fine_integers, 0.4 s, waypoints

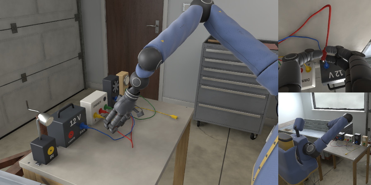R 753 37 85, 40 13 -91, 9 98 18, 6, tips 0 -16 158, 15 11 158, -15 13 161. Base. Camera 254 779 667, 41 -81 -42, -89 -46 2
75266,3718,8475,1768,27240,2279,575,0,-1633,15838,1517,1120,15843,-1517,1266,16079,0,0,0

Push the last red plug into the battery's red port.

83383,11647,5832,-2008,30308,188,0,0,330,14562,1517,-259,15114,-1517,-646,14965,-5,-6,-4
